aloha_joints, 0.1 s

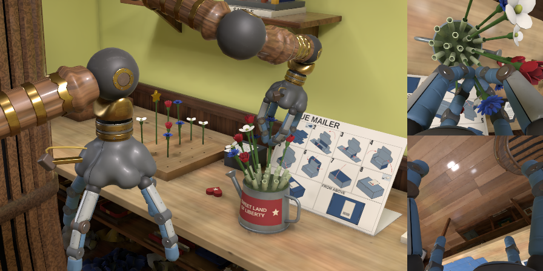R joints 66 61 -97 130 63 -103 -27, 497 -234 327, 0 0 -100, 0 100 0, 195, tips 0 -110 179, 109 0 179, 0 109 179, -109 0 179. L joints -11 73 105 100 -85 -89 -46, 453 551 251, -25 -19 -95, -66 -69 31, 8, tips 0 13 179, 13 0 178, 0 -14 179, -14 0 179. Torso joints 581. Camera 1037 -911 816, -46 82 -34, 87 49 2
[-0.189, 1.268, 1.833, 1.743, -1.485, -1.560, -0.802, 0.04, 0.000, 0.013, 0.179, 0.013, 0.000, 0.178, 0.000, -0.014, 0.179, -0.014, 0.000, 0.179, 1.153, 1.058, -1.701, 2.276, 1.091, -1.804, -0.471, 1.00, 0.000, -0.110, 0.179, 0.109, 0.000, 0.179, 0.000, 0.109, 0.179, -0.109, 0.000, 0.179, 0.581]

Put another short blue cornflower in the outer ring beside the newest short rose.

[-0.189, 1.267, 1.833, 1.743, -1.485, -1.560, -0.802, 0.11, 0.000, 0.020, 0.179, 0.020, 0.000, 0.179, 0.000, -0.021, 0.178, -0.021, 0.000, 0.179, 1.153, 1.058, -1.701, 2.276, 1.091, -1.804, -0.471, 1.00, 0.000, -0.110, 0.179, 0.109, 0.000, 0.179, 0.000, 0.109, 0.179, -0.109, 0.000, 0.179, 0.581]
